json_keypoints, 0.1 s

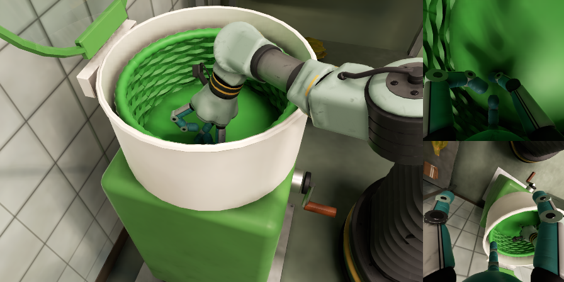R 569 -148 959, 0 0 -100, 0 100 0, 142, tips 0 -82 147, 71 41 147, -71 41 147. L 701 150 693, 34 14 -93, -22 -95 -23, 11, tips 0 -3 146, 16 -9 108, -17 -10 108. Camera 507 566 1245, 23 -59 -78, -95 -31 -5
{"right": {"points": [569.6, -147.6, 1078.7, 569.3, -228.6, 958.7, 569.4, -66.5, 958.7], "thumb": [0.0, -81.8, 146.7], "index": [70.7, 40.8, 146.7], "middle": [-70.7, 40.8, 146.8]}, "left": {"points": [659.5, 133.4, 804.5, 697.1, 135.7, 689.5, 703.9, 165.3, 696.5], "thumb": [0.0, -2.8, 145.5], "index": [16.2, -9.4, 108.1], "middle": [-16.5, -9.6, 108.4]}}

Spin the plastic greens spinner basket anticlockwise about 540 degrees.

{"right": {"points": [569.7, -147.6, 1078.6, 569.5, -228.8, 958.7, 569.7, -66.7, 958.6]}, "left": {"points": [639.1, 130.4, 805.8, 657.5, 129.5, 686.2, 665.2, 159.9, 691.3], "thumb": [0.0, 3.2, 148.7], "index": [16.3, -9.5, 108.6], "middle": [-16.6, -9.9, 108.0]}}
